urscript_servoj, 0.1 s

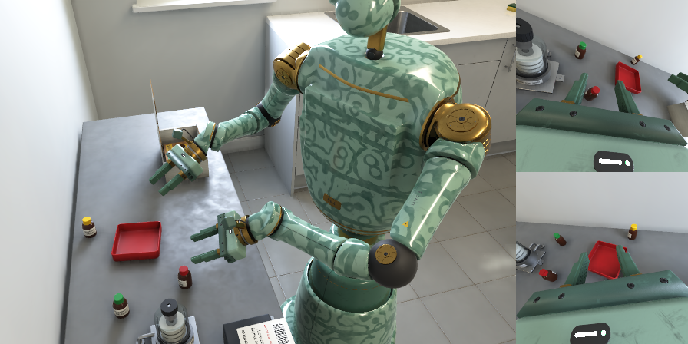R joints -15 36 7 130 23 -55 -138, 455 -376 938, 89 -9 -45, -7 -100 5, 50. L joints 66 14 -96 96 12 -52 -74, 505 -120 917, 65 -61 -45, -55 -79 27, 50. Torso joints 347. Base. Camera 908 563 1705, -54 -61 -58, -75 66 0
servoj([-0.2704, 0.6204, 0.1305, 2.2643, 0.4048, -0.9604, -2.4018]) # right
rq_move(139) # right
servoj([1.1530, 0.2381, -1.6673, 1.6807, 0.2139, -0.9159, -1.2947]) # left
rq_move(139) # left
set_torso([0.347])
set_base([0.000, 0.000, 0.0000])

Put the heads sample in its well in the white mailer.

servoj([-0.0716, 0.7284, -0.0478, 2.1401, 0.5399, -0.9675, -2.4481]) # right
servoj([1.1938, 0.1437, -1.7002, 1.6344, 0.4269, -1.0986, -1.3344]) # left
